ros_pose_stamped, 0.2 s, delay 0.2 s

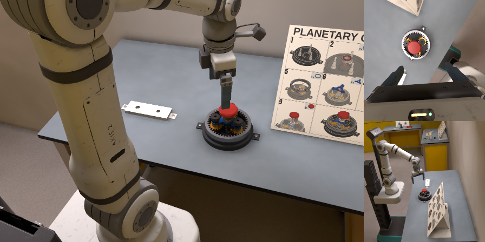R 411 -80 204, 0 0 -100, -84 -54 0, 110. Camera -187 -273 710, 64 33 -70, 39 -92 -7
pose: {position: {x: 0.4107, y: -0.0797, z: 0.2042}, orientation: {x: -0.878, y: 0.479, z: -0.001, w: 0.001}}
gripper: {position: 0.1097}

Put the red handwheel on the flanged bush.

finished: true
